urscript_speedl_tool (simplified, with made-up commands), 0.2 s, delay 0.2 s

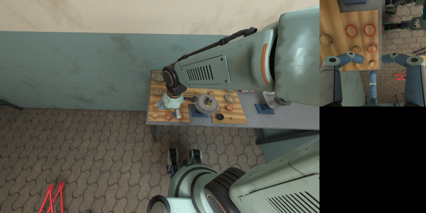R 56 497 242, 0 100 0, -58 0 -81, 44, tips 0 -30 133, 26 15 133, -25 15 132. Base. Camera 1398, 0 89 46, 100 0 0

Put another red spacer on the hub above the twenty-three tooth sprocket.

speedl(in_tool([-0.001, -0.001, 0.060, 0.01, 0.00, -0.69]), a=5)
rq_move(177)
set_thumb([0.000, 0.000, 0.000])
set_index([0.000, 0.000, 0.000])
set_middle([0.000, 0.000, 0.000])
set_base([0.000, 0.000, 0.00])
